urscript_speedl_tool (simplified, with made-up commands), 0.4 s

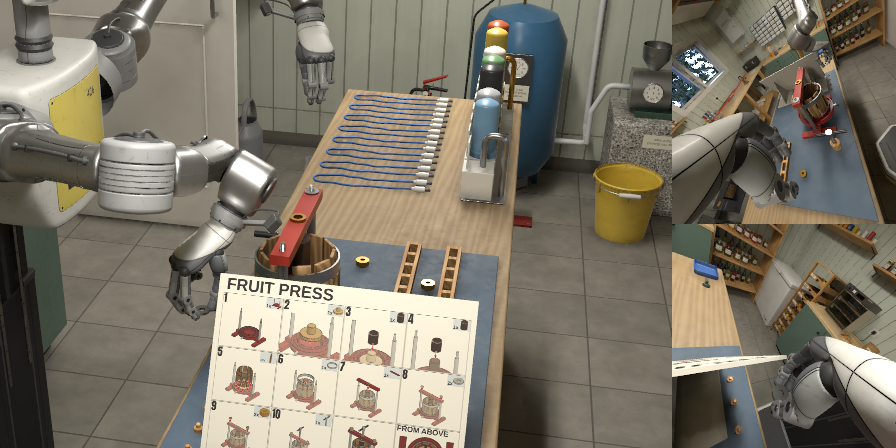R -205 915 1503, 1 100 0, -85 1 -53, 20, tips 15 31 134, 26 66 135, 7 68 135, -11 45 61. L -35 741 2102, 0 100 0, -33 0 94, 36, tips 14 -25 134, 25 -77 135, 6 -77 135, -11 -43 71. Base. Camera 1110, 1 45 89, 100 -2 0

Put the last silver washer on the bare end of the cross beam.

right: speedl(in_tool([0.000, -0.153, -0.189, 0.00, -0.01, 0.93]), a=5)
right: rq_move(241)
right: set_thumb([-0.001, -0.009, 0.001])
right: set_index([0.000, 0.002, 0.000])
right: set_middle([0.000, 0.002, 0.000])
right: set_ring([0.000, 0.000, 0.005])
left: speedl(in_tool([0.000, 0.000, 0.000, 0.00, 0.00, 0.00]), a=5)
left: rq_move(166)
left: set_thumb([0.000, 0.000, 0.000])
left: set_index([0.000, 0.000, 0.000])
left: set_middle([0.000, 0.000, 0.000])
left: set_ring([0.000, 0.000, 0.000])
set_base([0.000, 0.000, 0.000])
